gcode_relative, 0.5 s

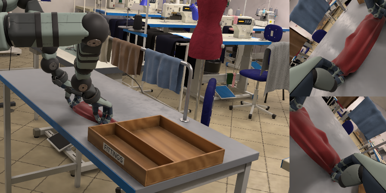R 516 -126 832, 5 1 -100, 99 13 5, 0, tips 13 37 102, 18 48 105, 3 47 104, -11 44 102. L 498 72 832, -1 -1 -100, -100 4 1, 0, tips 14 -37 102, 17 -47 104, 4 -47 103, -10 -45 102. Base. Camera -175 -1245 1354, 59 75 -30, 80 -60 9

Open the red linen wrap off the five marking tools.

T1 G91 G1 X-0.2 Y-0.1 Z1.0 A0.0 B0.0 C0.0 S0.1
T2 G91 G1 X-0.3 Y-0.2 Z0.7
